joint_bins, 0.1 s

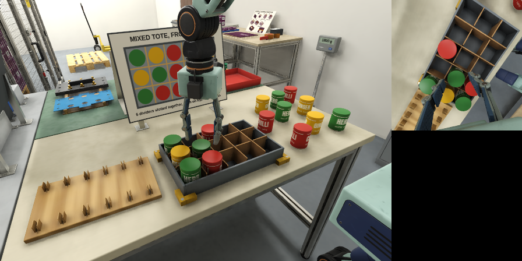R joints -41 31 -14 108 10 43 67, 434 233 108, 0 -1 -100, -70 -71 1, 68. Torso joints 375. Base. Camera -17 454 436, 77 -35 -53, -43 -90 -4

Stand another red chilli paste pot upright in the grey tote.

135 123 127 133 128 127 120 126 128 128 128 128
